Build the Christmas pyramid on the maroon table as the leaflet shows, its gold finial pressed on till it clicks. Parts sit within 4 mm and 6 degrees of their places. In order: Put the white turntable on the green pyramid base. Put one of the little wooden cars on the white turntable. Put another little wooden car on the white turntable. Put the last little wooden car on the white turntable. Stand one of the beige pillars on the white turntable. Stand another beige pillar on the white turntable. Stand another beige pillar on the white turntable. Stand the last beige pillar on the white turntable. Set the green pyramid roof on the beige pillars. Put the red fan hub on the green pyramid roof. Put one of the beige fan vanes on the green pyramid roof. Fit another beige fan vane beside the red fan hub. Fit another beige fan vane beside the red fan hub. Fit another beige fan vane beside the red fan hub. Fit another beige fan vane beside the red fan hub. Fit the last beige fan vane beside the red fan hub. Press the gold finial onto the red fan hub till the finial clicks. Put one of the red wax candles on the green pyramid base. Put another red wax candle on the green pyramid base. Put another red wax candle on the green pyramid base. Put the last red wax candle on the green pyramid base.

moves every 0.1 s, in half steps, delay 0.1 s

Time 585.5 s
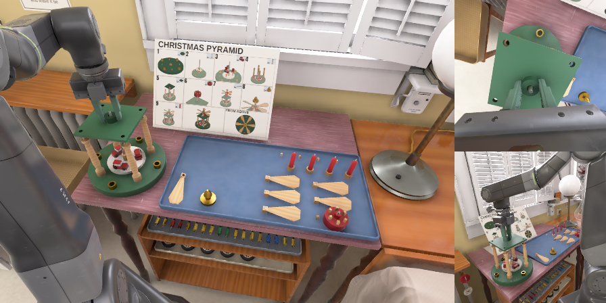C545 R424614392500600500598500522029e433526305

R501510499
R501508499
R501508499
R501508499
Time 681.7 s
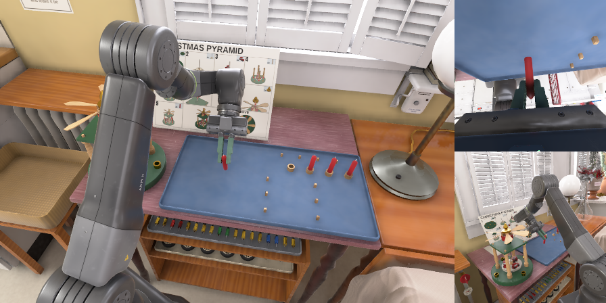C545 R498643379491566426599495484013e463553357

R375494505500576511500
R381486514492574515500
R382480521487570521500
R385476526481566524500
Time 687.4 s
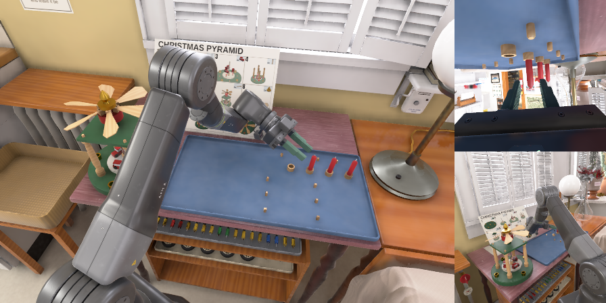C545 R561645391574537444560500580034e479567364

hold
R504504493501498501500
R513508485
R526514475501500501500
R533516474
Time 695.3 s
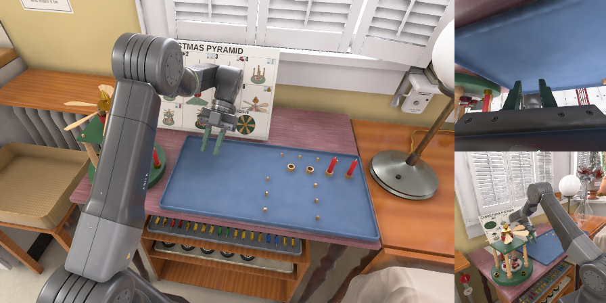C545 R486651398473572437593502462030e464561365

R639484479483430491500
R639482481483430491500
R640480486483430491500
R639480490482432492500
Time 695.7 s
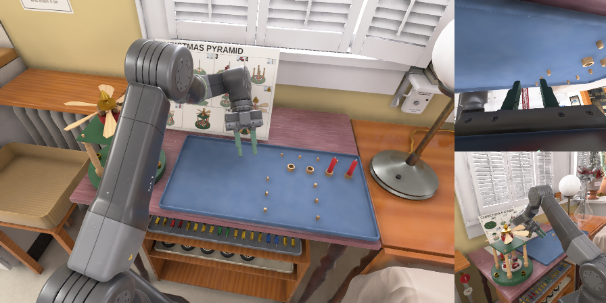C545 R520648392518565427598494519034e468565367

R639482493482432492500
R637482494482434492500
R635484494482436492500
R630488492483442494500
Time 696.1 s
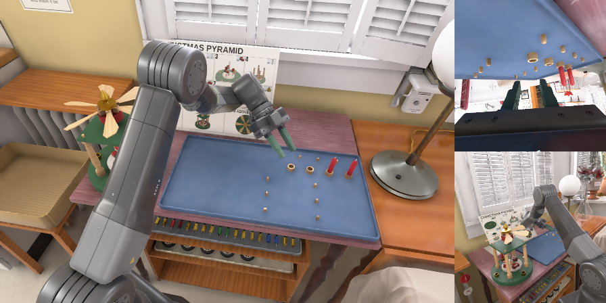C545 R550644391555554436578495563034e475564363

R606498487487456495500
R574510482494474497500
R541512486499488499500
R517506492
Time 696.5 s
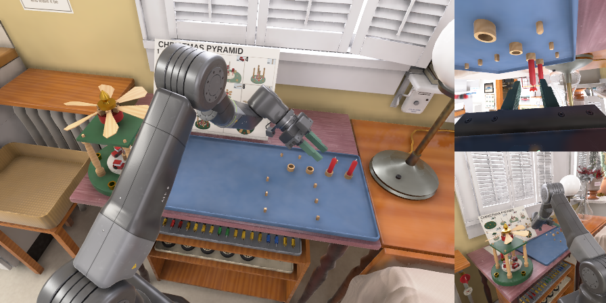C545 R573644388574547452555500584034e484564358

hold
hold
hold
R506502495500498500500
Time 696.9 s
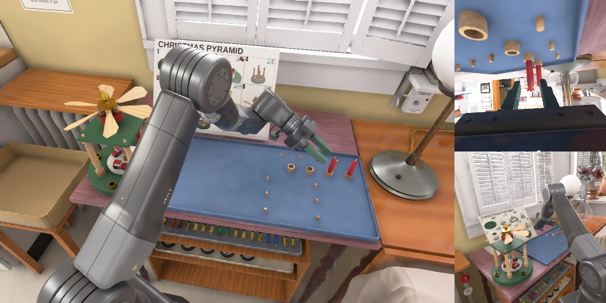C545 R575645387575547453553500585034e485564357

R514508489500498503500
R526516481
R532520478
R522514485
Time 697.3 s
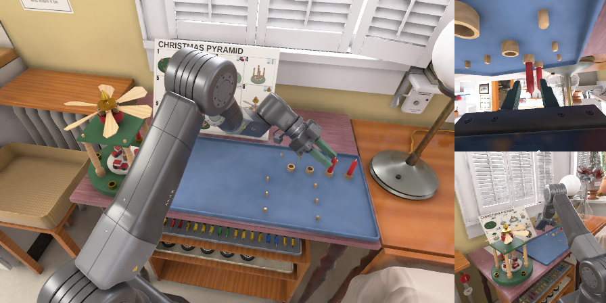C545 R579647385575548454552501585034e488565357

hold
hold
R499498499501500499476
hold
R500498497500500500500
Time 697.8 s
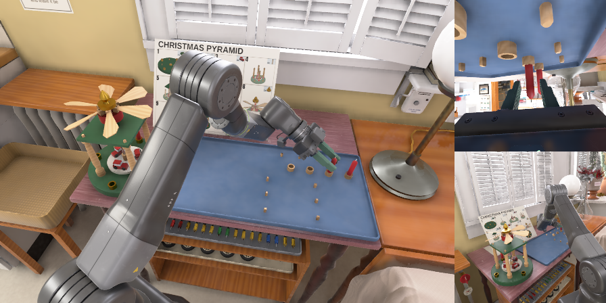C545 R581649384575548454552501585034e490566356

R499498499
hold
hold
hold
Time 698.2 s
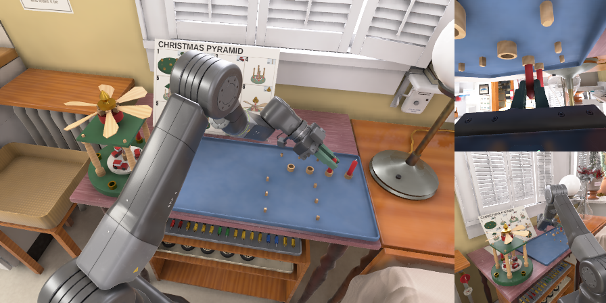C545 R581649384575548454552500585013e490566356

hold
R497478500
R492458500500498500500
R466452493500492500500
R434460483500486503500
R403468476500480506500
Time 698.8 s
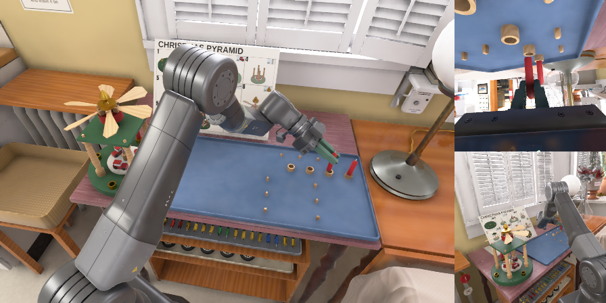C545 R580643384575548455551500586013e486561353

R383478470500474506500
R376486465500472506500
R375488464500472506500
R375490467501472507500
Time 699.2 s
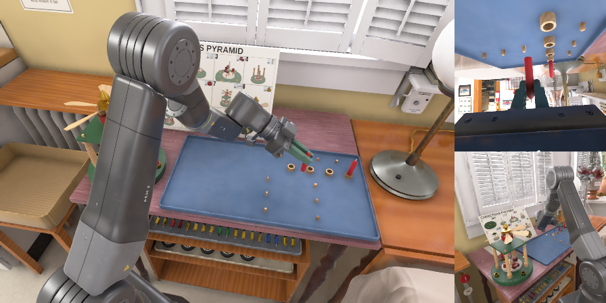C545 R558637378580550468536502593013e471544342

R374490465501472507500
R375490464501470507500
R375492464500470506500
R374492465500470506500
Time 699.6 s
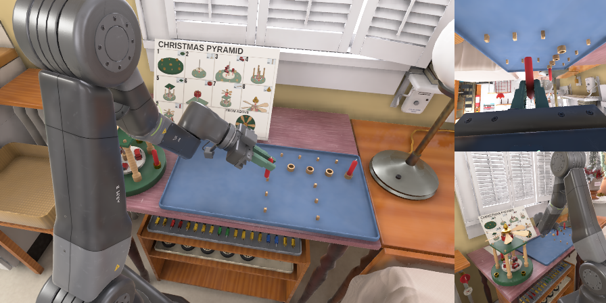C545 R531635371583554486515502599013e455532326

R374494468503468506500
R374496468501470504500
R374498471500472503500
R373502479500474500500
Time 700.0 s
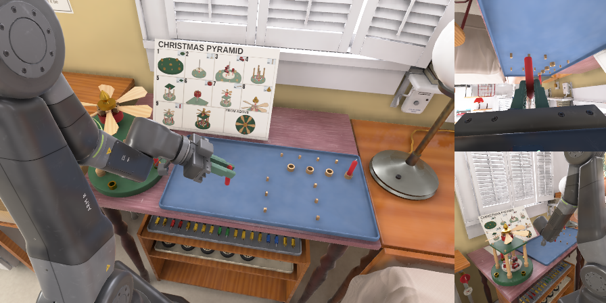C545 R501634363582557508489502599013e442526308

R375506484500476500500
R374508492499476499500
R374510498499478496500
R371508503502474496500
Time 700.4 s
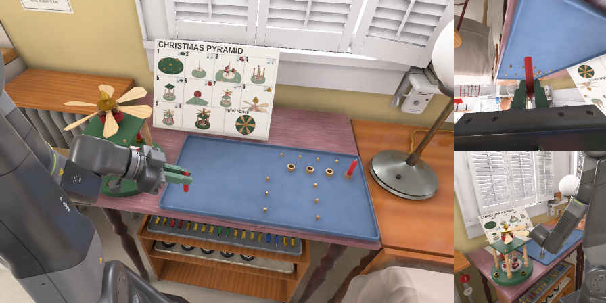C545 R473634359580556524470502595013e435525299

R367506510503468494500
R364506516506464495500
R363506524506462495500
R373506529504462496500
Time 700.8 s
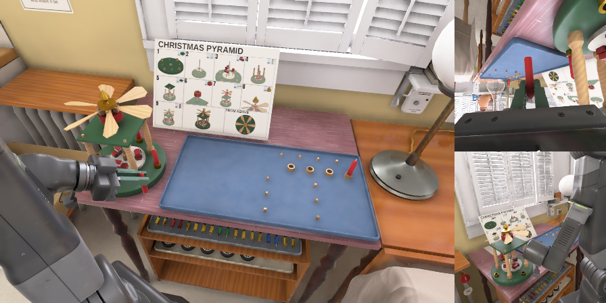C545 R445636360575551543449502586013e425526301

R387510532506466497500
R423514535504476499500
R461518537501488499500
R489514527
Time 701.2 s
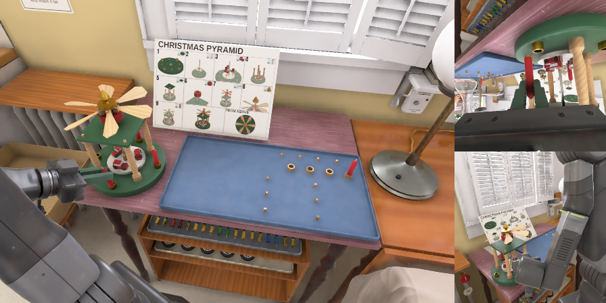C545 R422638367564547561431501572013e413529305

R500506511
hold
R500500500
hold
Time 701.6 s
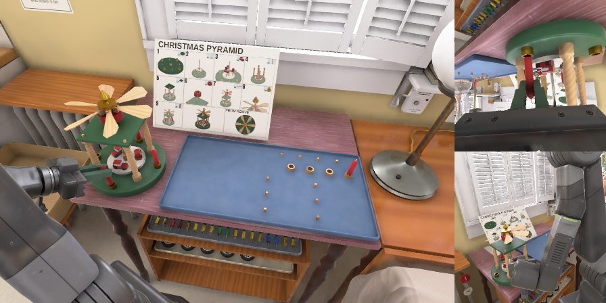C545 R421640370563547562429501571013e410530308

R503500500
R506502500500498503500
R503504500
R503508500
R503510500
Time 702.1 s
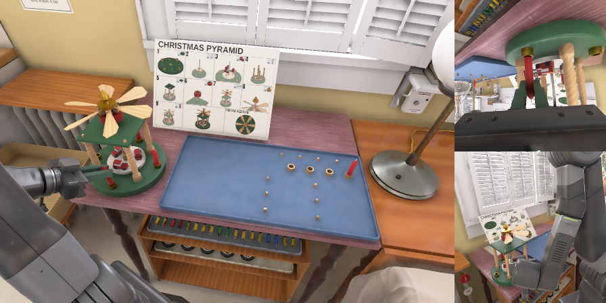C545 R421640370562547563429500570013e411530308

R503510500
R501508499
R501508499
R501510499
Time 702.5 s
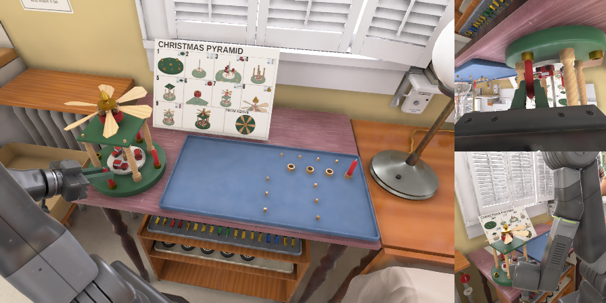C545 R421642370562547563429500570013e409531310

R500510500
hold
hold
R501502499499500501509
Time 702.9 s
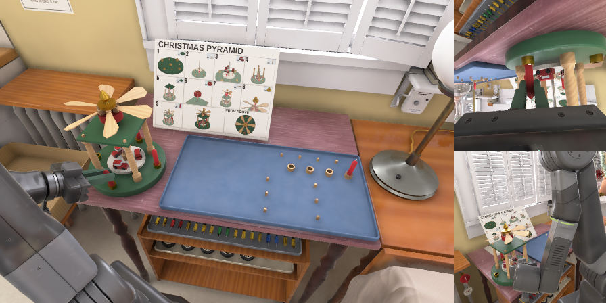C545 R421644370562547563429500570013e407532311

hold
hold
hold
hold
R490492490
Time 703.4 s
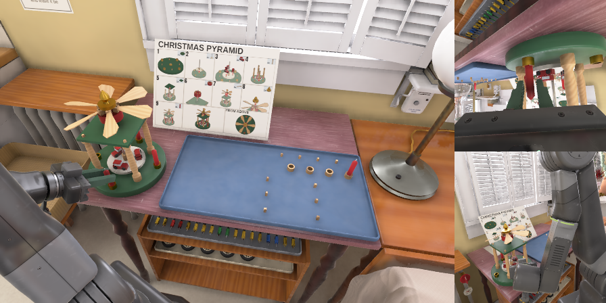C545 R421645370562548562429500570022e407532311

R478480474
R493472460499506501500
R521470453499512501500
R566474459497520503500
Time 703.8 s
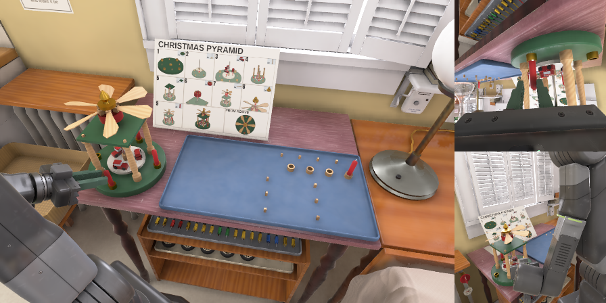C545 R419640364563549560431500572022e409530305

R606480469494528505500
R629488482493534507500
R635492494494536505500
R632496502494534505500
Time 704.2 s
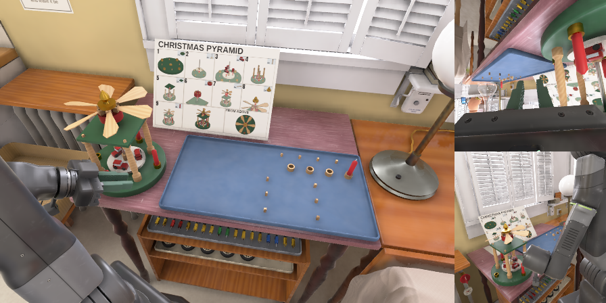C545 R438637358571553547445501583022e424526299

R627496506496530504512
R626494508498526504500
R624492509500522503500
R626492511500520503500
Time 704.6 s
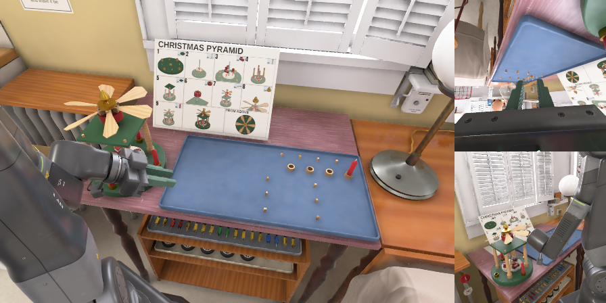C545 R469636360577558526467502594033e434525299

R624492515500520503500
R624496521501522501500
R625500528501524499500
R628502533499528496500
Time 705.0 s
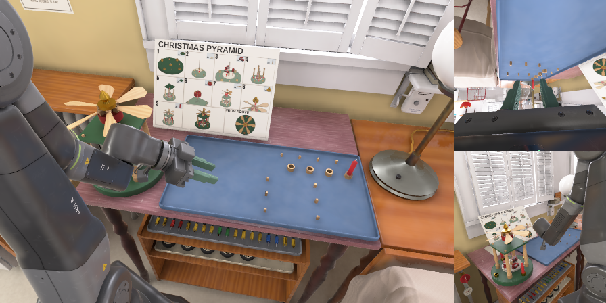C545 R496635363579560513483501598034e440525303

R626506538497530494500
R625508539499530493500
R623510537499530493500
R623510537499528493500
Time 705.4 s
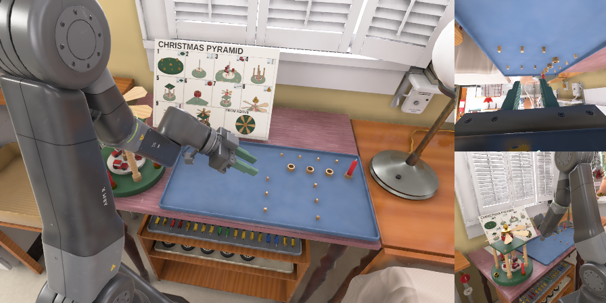C545 R523636371582557494505503600034e451530321

R623510537500528492500
R623512537500528492500
R623512537500528492500
R625512536499528493500
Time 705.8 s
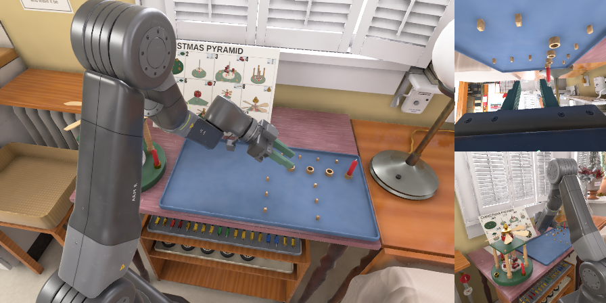C545 R549638378582553477526503597034e465540338

R624512535499526493500
R621514532500524492500
R618516526500524492500
R603518513500518494500
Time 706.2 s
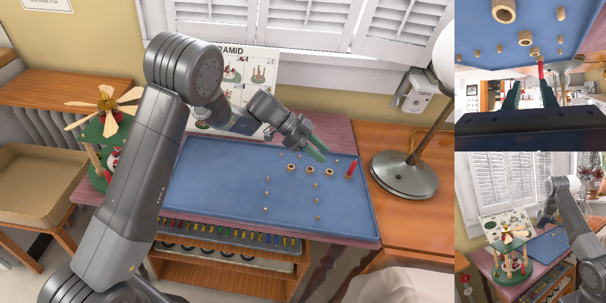C545 R572641385578550462543502591034e482556351

R574522496500510497500
R543516490500502497500
R517508495
hold
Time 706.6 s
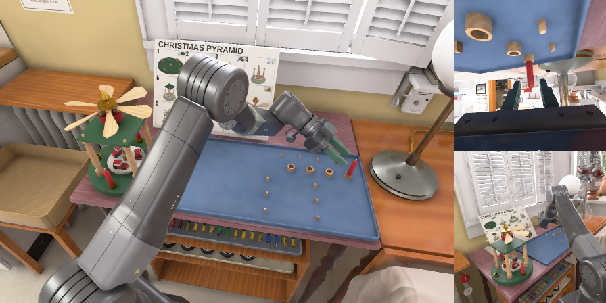C545 R588645385575548455551501586034e492567355

hold
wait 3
R499498501
hold
hold
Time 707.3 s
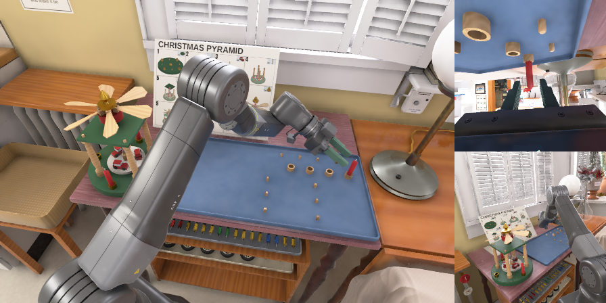C545 R589645385576548456550500586034e493568356

hold
R506502492501502499500
R515506483
R528514477
R533518477
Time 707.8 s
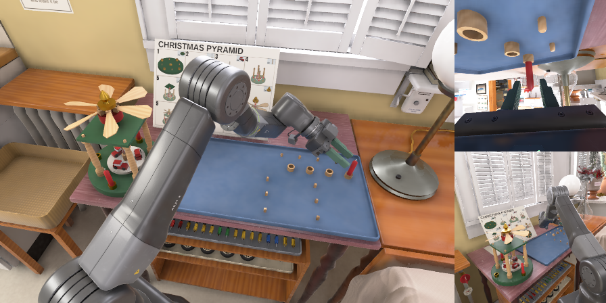C545 R591646384576547455551500586034e494568355

R524514485
hold
hold
R497498500499500499477
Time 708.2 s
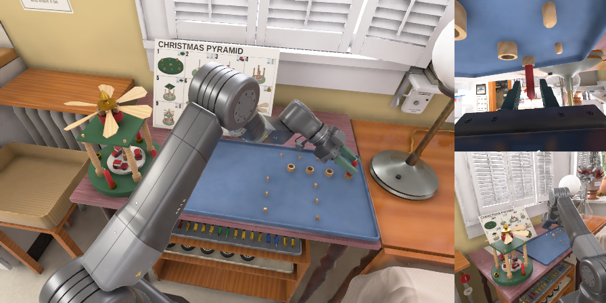C545 R596649381576547455551500586034e498570354

R499498499
R499498499500500500500
hold
hold
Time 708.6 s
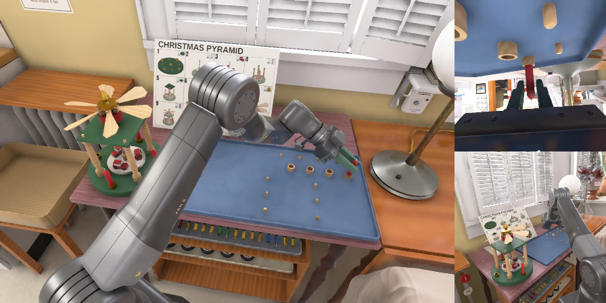C545 R596649381576547455551500586013e498571354

hold
R499498499500500500497
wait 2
R496484504
R487470507500498500500
R456462500500494500500
